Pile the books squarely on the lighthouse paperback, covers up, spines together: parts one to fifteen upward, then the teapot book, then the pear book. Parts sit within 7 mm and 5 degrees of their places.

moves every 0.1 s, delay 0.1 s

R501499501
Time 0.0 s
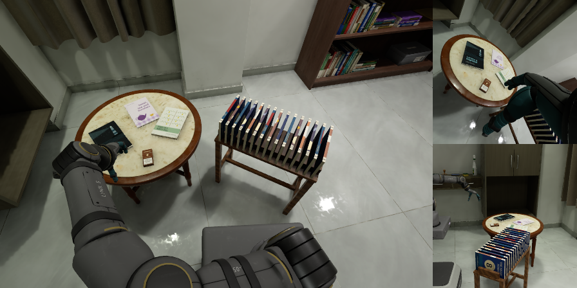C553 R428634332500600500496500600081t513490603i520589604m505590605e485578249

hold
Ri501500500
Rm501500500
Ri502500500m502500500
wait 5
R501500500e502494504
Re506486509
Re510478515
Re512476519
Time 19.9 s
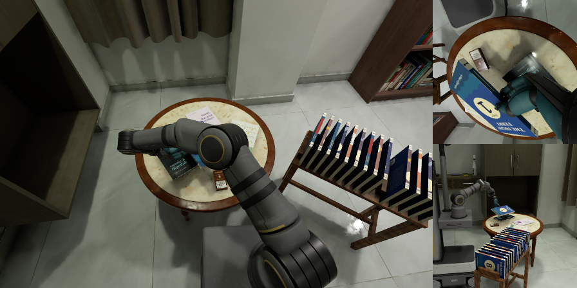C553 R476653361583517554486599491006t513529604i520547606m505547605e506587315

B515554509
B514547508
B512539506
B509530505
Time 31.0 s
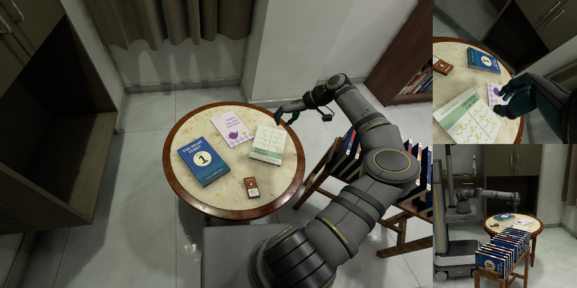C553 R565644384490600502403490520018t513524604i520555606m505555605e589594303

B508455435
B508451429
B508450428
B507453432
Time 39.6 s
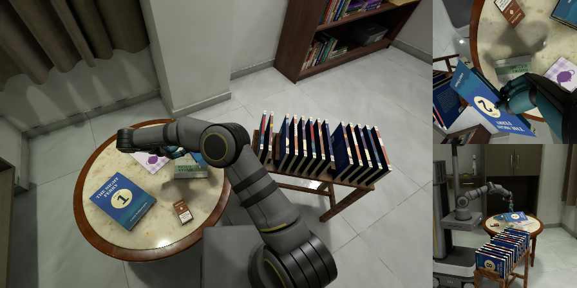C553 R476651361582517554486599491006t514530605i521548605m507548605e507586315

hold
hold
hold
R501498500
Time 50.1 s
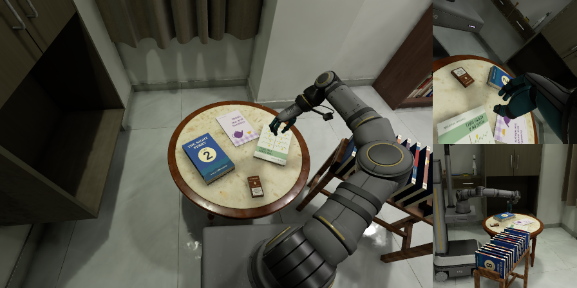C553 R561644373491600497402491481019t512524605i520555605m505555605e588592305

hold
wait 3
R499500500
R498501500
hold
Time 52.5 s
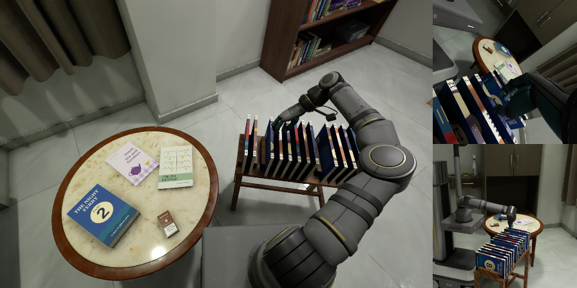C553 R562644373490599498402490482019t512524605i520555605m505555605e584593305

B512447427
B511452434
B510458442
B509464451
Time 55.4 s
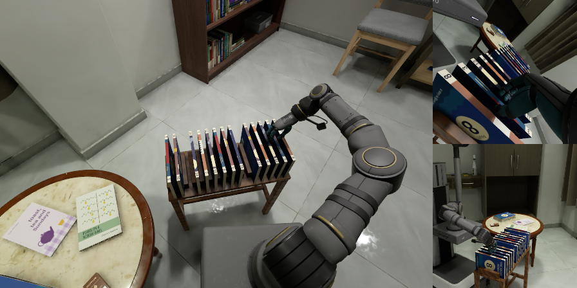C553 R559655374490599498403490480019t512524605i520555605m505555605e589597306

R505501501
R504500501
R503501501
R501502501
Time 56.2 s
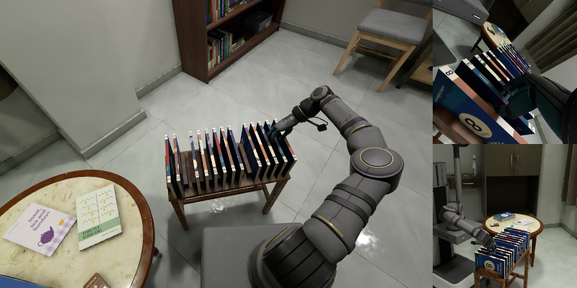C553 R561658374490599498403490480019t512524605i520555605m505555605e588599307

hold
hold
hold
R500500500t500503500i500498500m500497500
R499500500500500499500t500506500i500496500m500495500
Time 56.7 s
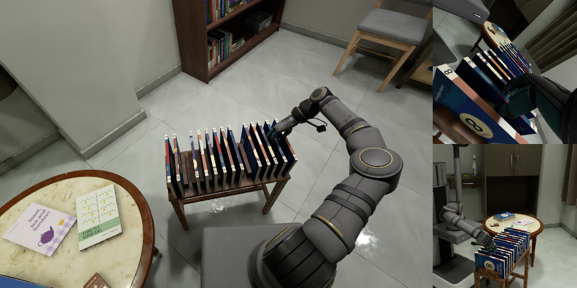C553 R561659374490599498403490480017t512525605i520555605m505555605e588599307

Ri500496500m500495500
R498500500500500498500t500505500i500496500m500495500
Rt500501500i500496500m500499500
R498500499t500500499i500495500
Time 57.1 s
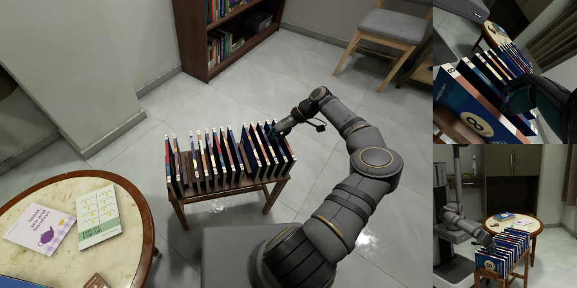C553 R560659374492600498402492480009t512529605i520551605m505550606e588599307

R499500499500500499500t501506498i499498499m500497498
R499500500t502515495i499496498m500493497
R499499500t503523491i498493496m499490495
R499496500i498491496m499489495
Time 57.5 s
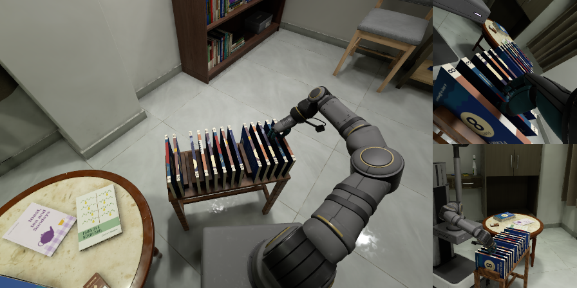C553 R560659374493600498402492480007t513531604i520550605m506550605e588598307

R498488500501500497500
R498478500501500495500
R498462500502500494500
R498447499501500495500
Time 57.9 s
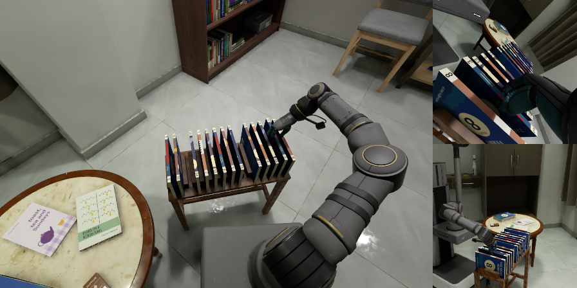C553 R559655374496600499402496480006t513531604i520550605m505549605e588596306

R499433499e493471494
R498425500500500498500e490474495
R491425501501498497500e484473500
R479431502502496494500e477472504
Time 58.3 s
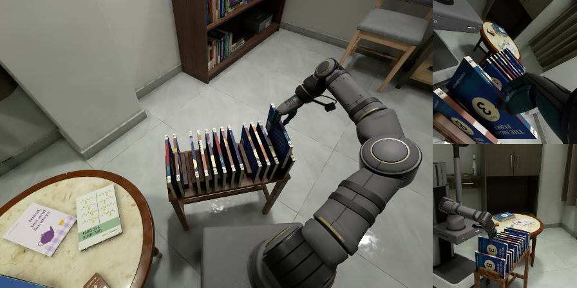C553 R559629374501600500402501480006t513531604i519550605m505549605e584584304

R460453503504491487500e471472508
R443477505506488482500
R434496505507486478500
R434504504508486478500
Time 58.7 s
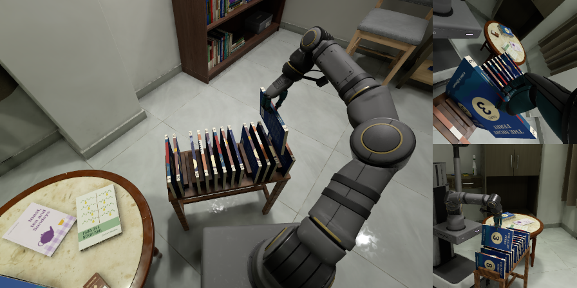C553 R546618375515599506406516471006t513531604i519550605m505549605e577577306

R436506501509486478500t501521491i499491497
R439507499510487478500
R442508496511488478500
R446509494512489478500
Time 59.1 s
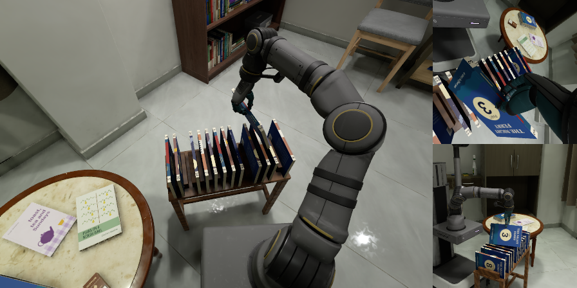C553 R523620376541588522422547459006t513531604i520550605m505549605e560569311

R449509492513491479500e463491504
R452508491513492479500
R455507491514493480500
R458507490513493481500
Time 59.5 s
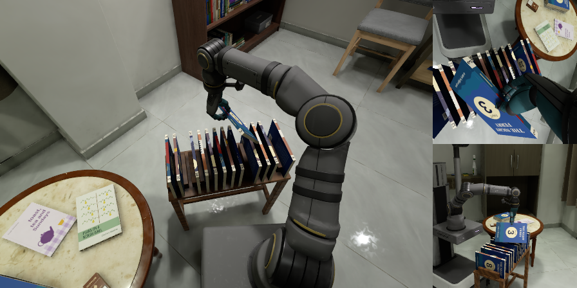C553 R507623374559571539441571461006t513531604i520550605m505549605e547567313

R460507489513494482500
R462508487512496483500
R463510487512498484500
R464513486512499484500
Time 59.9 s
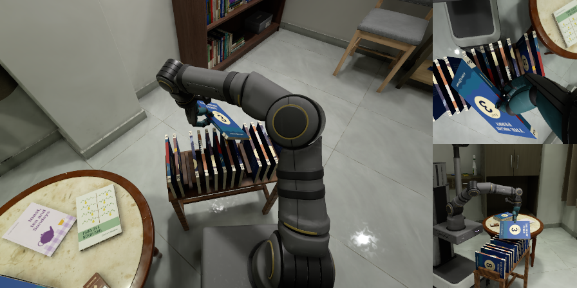C553 R495625371568553550458585468006t513531604i520550605m505549605e537566313

R466518485512500485500
R468523484511502485500
R471528484510503486500
R473530484509504487500e460530504
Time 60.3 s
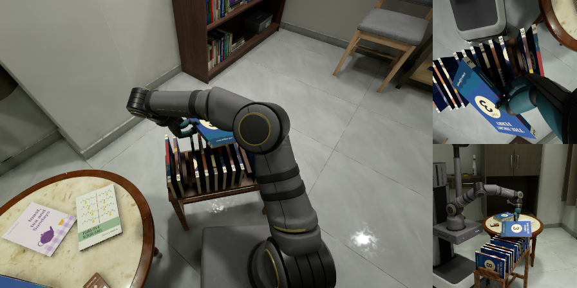C553 R483632366577531556475595482006t513531604i520550605m505549605e519573314

R477527486508504490500
R483522489507503492500
R490514493504502495500
hold
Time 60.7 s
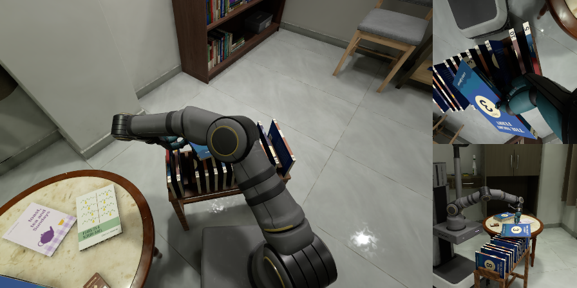C553 R476640362582518555485598490006t513531604i520550605m505549605e509581314

hold
hold
hold
hold
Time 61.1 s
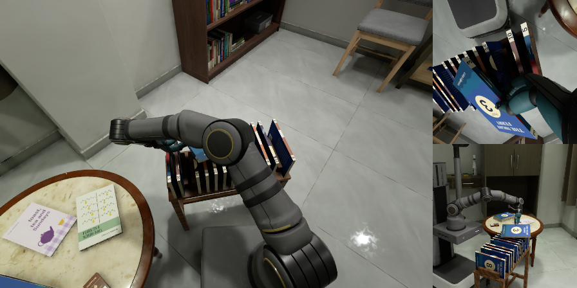C553 R476640361582517554486599490006t513531604i520550605m505549605e509582314

hold
R501498501
hold
hold
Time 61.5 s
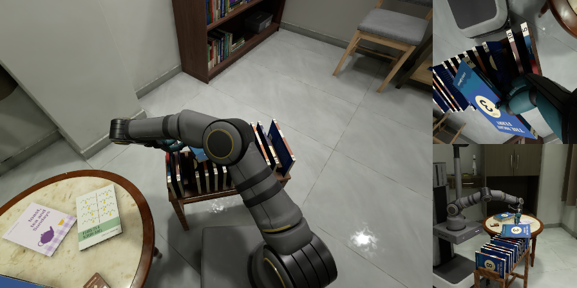C553 R476640361582517554486599490006t513531604i520550605m505549605e509582314

hold
R501499500
B499503505
B497510515
Rt500521491m500491496 B494520528
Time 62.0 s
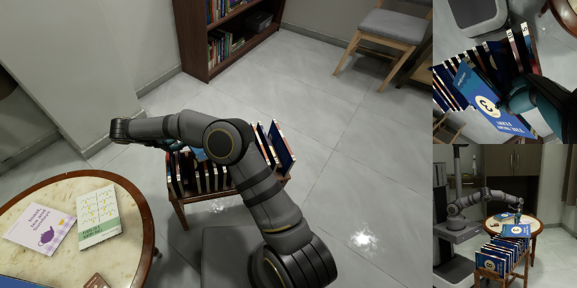C553 R475640361582517554486598490006t513531604i520550605m505549605e507582314

B490528539
B488535550
B485541559
B483546567
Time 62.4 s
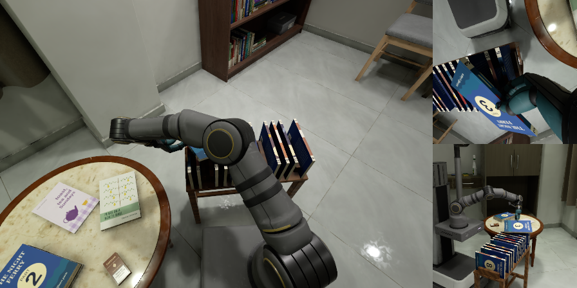C553 R475640361582517554486598490006t512531604i520549605m506549605e505582313

B481550573
B480553579
R501499500 B479556582
B478557583
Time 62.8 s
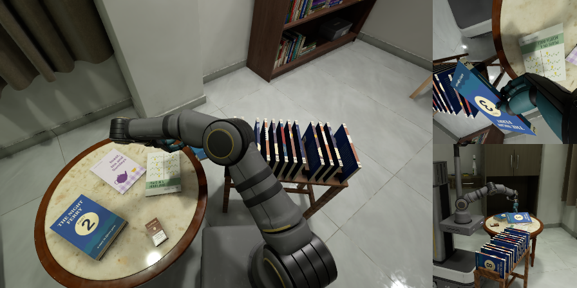C553 R476640361582517554486599490006t512531604i520549605m506549605e504582312

B478556582
B479554580
B480552576
B482548570
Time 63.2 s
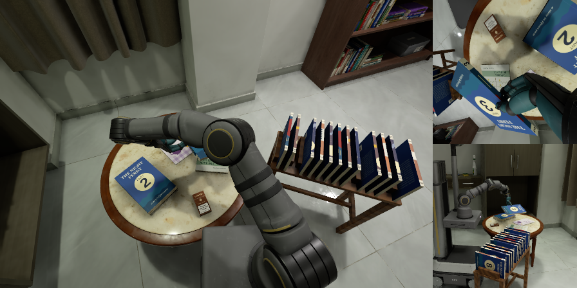C553 R476640362582517554486599490006t512531604i520549605m506549605e509582314

B484543563
B487537554
B489530544
B492523533
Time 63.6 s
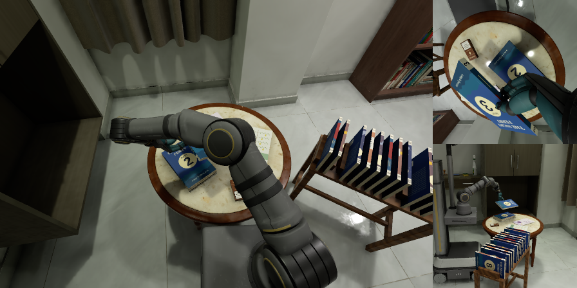C553 R476640362582517554486599490006t512531604i520549605m506549605e507582313

B495515522
Rt502522491i499493498m498490496 B498507510
hold
hold
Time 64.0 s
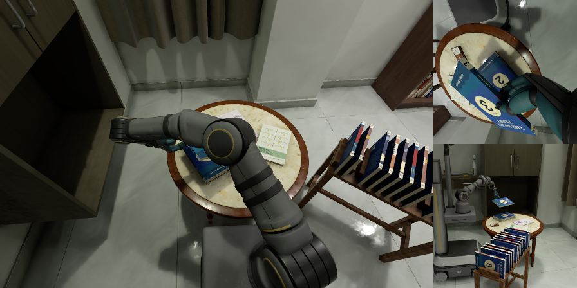C553 R476640362582517554486599490006t512531604i520549605m506549605e509582314

hold
hold
hold
hold
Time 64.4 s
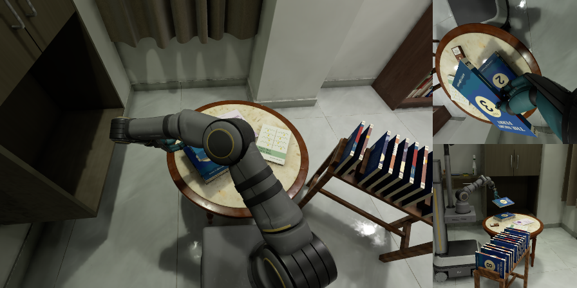C553 R476640362582517554486599490006t512531605i520550605m505549605e509582314

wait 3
R500499499i498492497
hold
hold
R500508501
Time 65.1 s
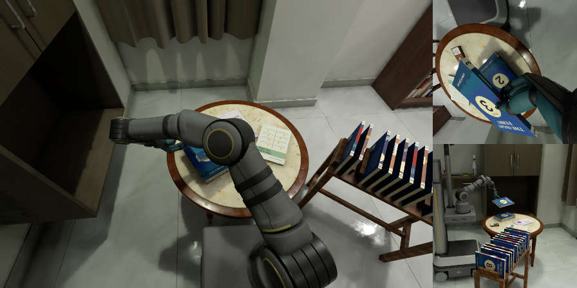C553 R476640361582517554486599490006t512531605i520550605m505549605e509582314

R501520501
R501538502
R502552503499500499500
R503559504
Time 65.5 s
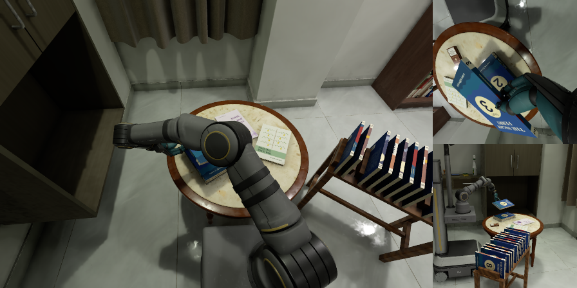C553 R476648362582517554486599490006t512531605i520550605m505549605e508585315

R502559503
R502551502499500502500e494531506
R500542500498500504500
R499533499495501509500
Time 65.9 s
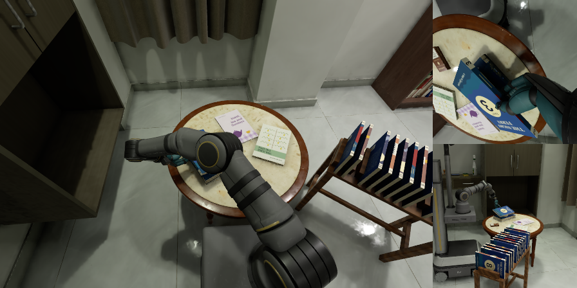C553 R476667363583518554486598489006t512531605i520550605m505549605e504596317

R498527498493500512500
R499521499493501513500
R499517499494500512500
R500511500496500508500t502519491i498490496
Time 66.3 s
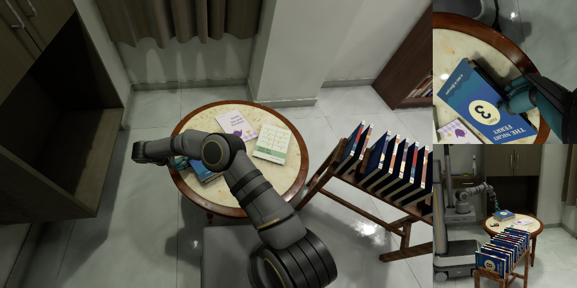C553 R475677362580532551474595482006t512533604i520551605m505551606e506599319

hold
Rt502517492i498488495m500486493
hold
hold
R500501500t501510497i499494498m499494497
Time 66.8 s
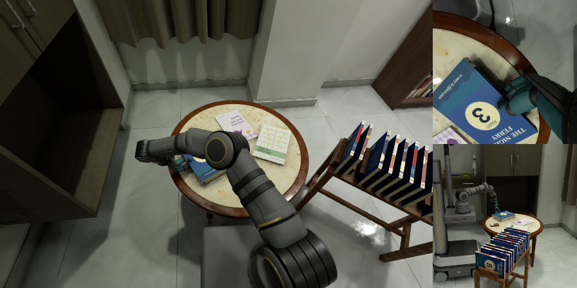C553 R475679362578537551469593480006t512532604i520551605m506551606e508599321

R500502500t500501500i500501500m499500500
R501503500t500499500m499501500
R501503500t500499500i500502500m500502500
R501502500t500500499i500503500m500503500
R499501499t500500499i500504500m500504500
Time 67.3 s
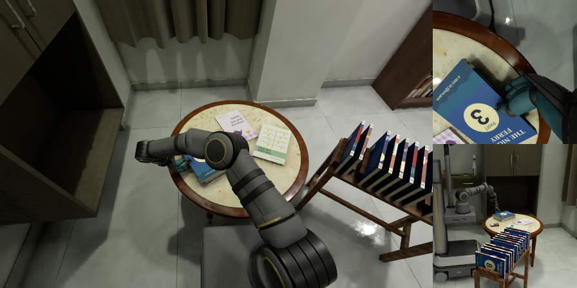C553 R475680362578537551469593480013t512527604i520553605m505553606e508600321

R496501496499499500500t500495499i500506500m500506499
R492500494500497500500t501494500i500503500
R489498492500495500500t501494500m500502499
R489495492500493500500t501497500
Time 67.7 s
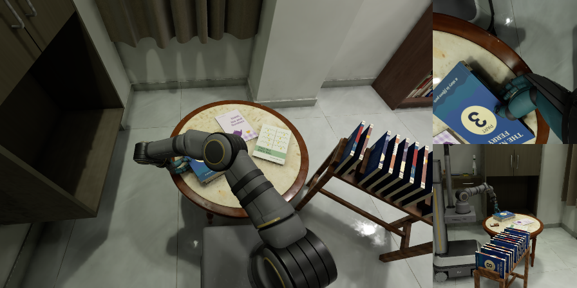C553 R473680361577537552469593479023t512522604i520558605m505558606e507600320

R491488496500491500500t500499500
R495483501500490500500
R500485505500492500500
R504491507500495500500
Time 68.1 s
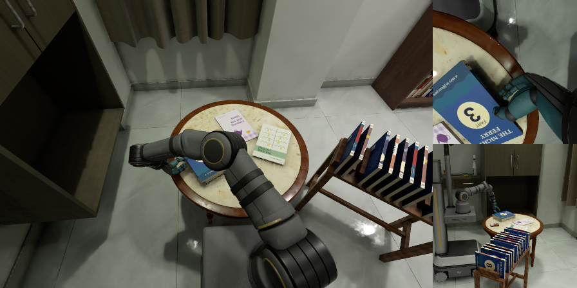C553 R470676360571537560472593476025t512520604i520558605m505558605e507596319

R506497506
R506499505
R505499503
R504499502
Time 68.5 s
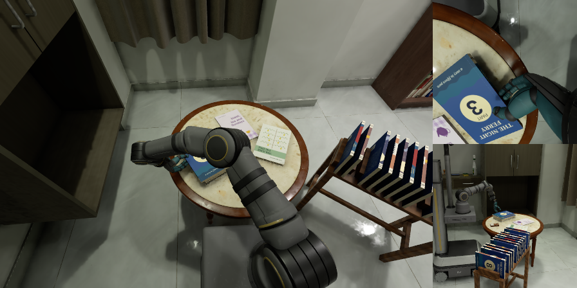C553 R471675362569537562472593475025t512520604i520558605m505558605e509595320

R504499502
R504500502
R504500502
R504500502i501500500
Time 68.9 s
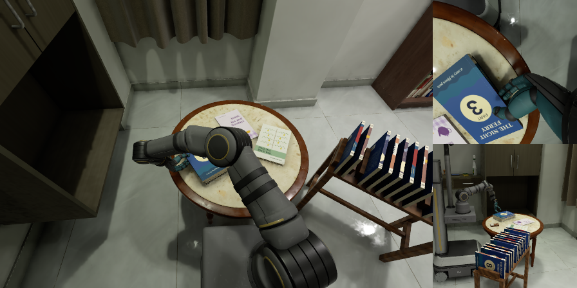C553 R472675363570537562472593475025t512520604i520557605m505558605e509595320

R504499503e506501503
R505499503
R505499503
R505500502
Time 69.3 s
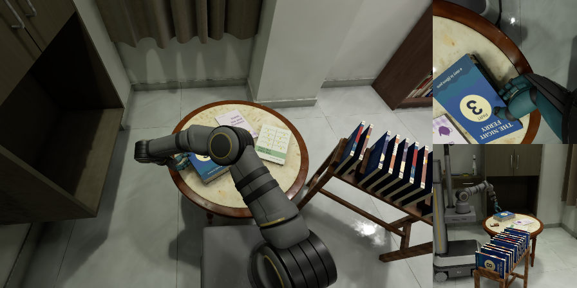C553 R474676363569537562472593475025t512520604i521558605m505558605e511595321

R504499502
R504499502
Ri499499500
R502500501
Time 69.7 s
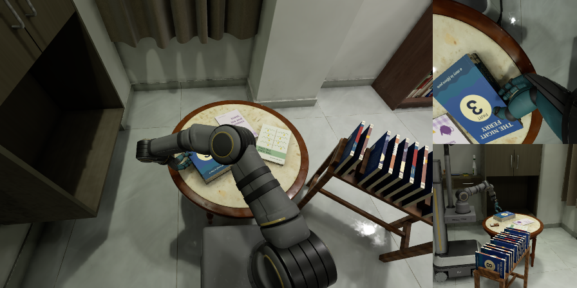C553 R475675364569537562472593475025t512520604i521558605m505558605e511595321

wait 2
Ri500501500
R499498499t500502500i500498500m500497500
R494495494i500499500m500498500
R489487490t501509498i500495499m500496498
